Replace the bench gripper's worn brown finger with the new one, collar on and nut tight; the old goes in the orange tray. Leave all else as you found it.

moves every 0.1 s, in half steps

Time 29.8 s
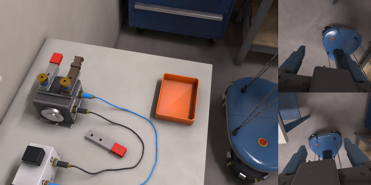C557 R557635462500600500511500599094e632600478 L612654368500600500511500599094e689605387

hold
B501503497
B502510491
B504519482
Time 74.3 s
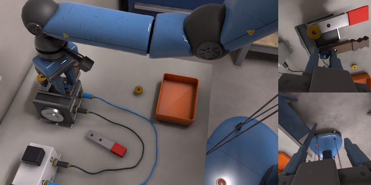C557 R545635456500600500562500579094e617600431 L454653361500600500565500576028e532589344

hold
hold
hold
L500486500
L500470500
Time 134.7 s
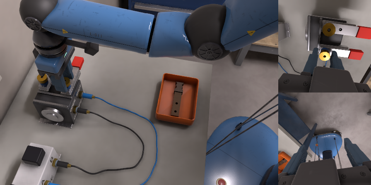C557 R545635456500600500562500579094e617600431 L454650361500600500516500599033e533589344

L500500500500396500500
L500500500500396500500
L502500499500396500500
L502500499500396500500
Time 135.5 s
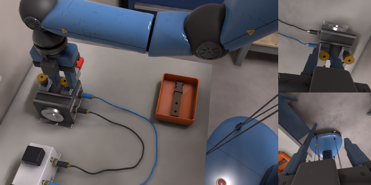C557 R545635456500600500562500579094e617600431 L454650361500600500401500511033e532589344

L500500500501396502500
L500498500501404502500
L502498499500440500500
L502500499500480500500
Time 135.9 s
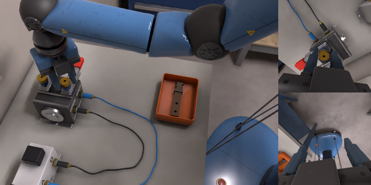C557 R545635456500600500562500579094e617600431 L454650361500600500415500448033e533589344

L500500500
L500500500500500500467
hold
hold
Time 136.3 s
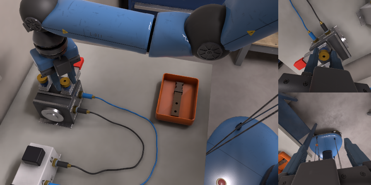C557 R545635456500600500562500579094e617600431 L455650361500600500416500446025e533589344

hold
hold
hold
L500498500500544500500
L500498500500588500500
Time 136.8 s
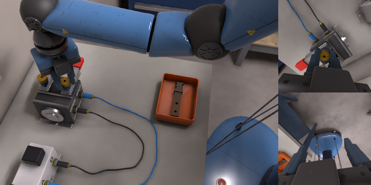C557 R545635456500600500562500579094e617600431 L455650361500600500409500459025e533589344

L500498500500602500500
L500498500500602500500
L500498500500602500500
L500498500500602500500
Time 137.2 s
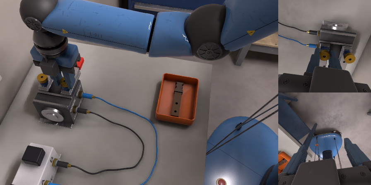C557 R545635456500600500562500579094e617600431 L455650361500600500407500536025e533589344

L500498500500604500500
L500498500500602500500
L500498500500602500500
L500498500500602500500
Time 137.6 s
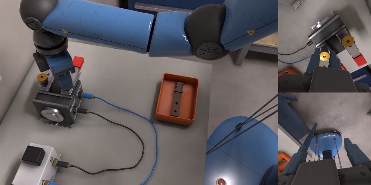C557 R545635456500600500562500579094e617600431 L454650361500600500460500592025e533589344

L500498500500602500500
L500498500500602500500
L500498500500602500500
L499498498500602500500
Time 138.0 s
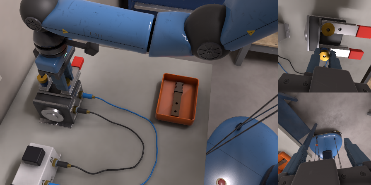C557 R545635456500600500562500579094e617600431 L454650361500600500537500593025e533589344

L499498498500604500500
L499498498500604500500
L500498500500602500500
L499498498500602500500
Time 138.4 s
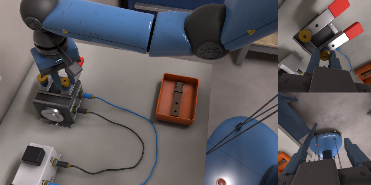C557 R545635456500600500562500579094e617600431 L454650361500600500592500539025e533589344

L499498498500604500500
L499498498500602500500
L500498500500588500500
L500498500501576502500
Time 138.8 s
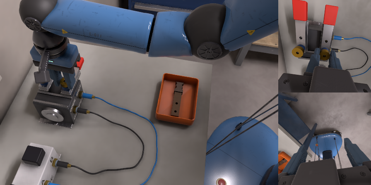C557 R545635456500600500562500579094e617600431 L454650361500600500594500467025e532589344

L500498500501572502500
L500498500500564500500
L500498500500540500500
L500498500500516500500
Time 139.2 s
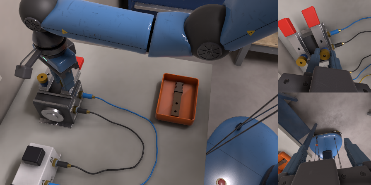C557 R545635456500600500562500579094e617600431 L454650361500600500572500431025e533589344

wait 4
L501498502
hold
hold
L503498501500502500525
hold
hold
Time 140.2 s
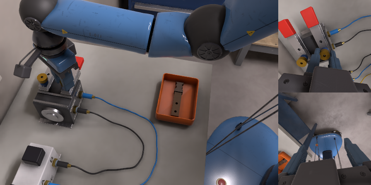C557 R545635456500600500562500579094e617600431 L454650361500600500571500430025e533589344

hold
hold
L500498500
hold
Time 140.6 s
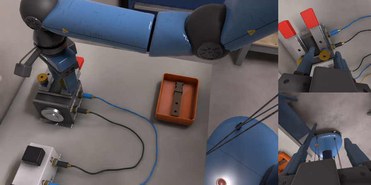C557 R545635456500600500562500579094e617600431 L455650361500600500571500429050e533589344

hold
L500484500
L502458499
L504440489
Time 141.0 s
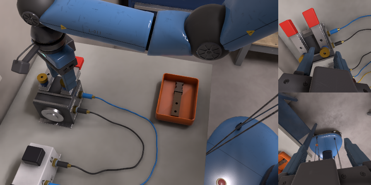C557 R545635456500600500562500579094e617600431 L454646361500600500571500429050e533589344

L507440473
L513446450
L517456431
L520464423
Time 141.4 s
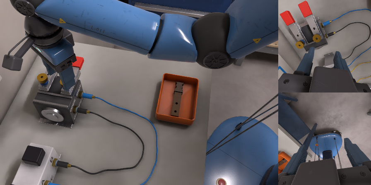C557 R545635456500600500562500579094e617600431 L457634351500600500571500429050e535591340

L519468426
L513476446
L505490478
L501498497
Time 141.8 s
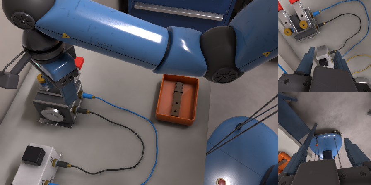C557 R545635456500600500562500579094e617600431 L460629339500600501571500429050e537593335

hold
hold
hold
hold
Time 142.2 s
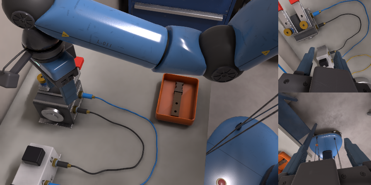C557 R545635456500600500562500579094e617600431 L460629340500600500571500429050e537593335

L499500498
hold
hold
hold
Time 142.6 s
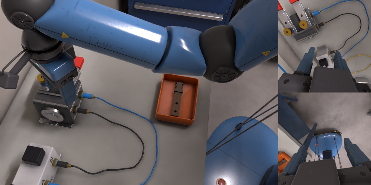C557 R545635456500600500562500579094e617600431 L460629339500600500571500429050e536593335

hold
hold
hold
hold
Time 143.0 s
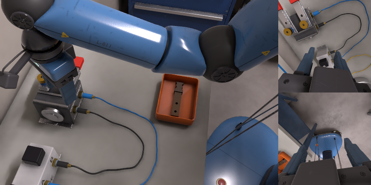C557 R545635456500600500562500579094e617600431 L460629339500600500571500429050e536593335

hold
hold
hold
hold
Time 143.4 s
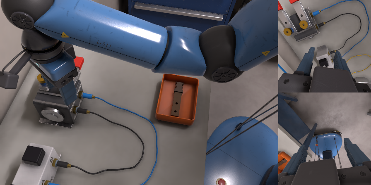C557 R545635456500600500562500579094e617600431 L460629339500600500571500429050e536593335

done
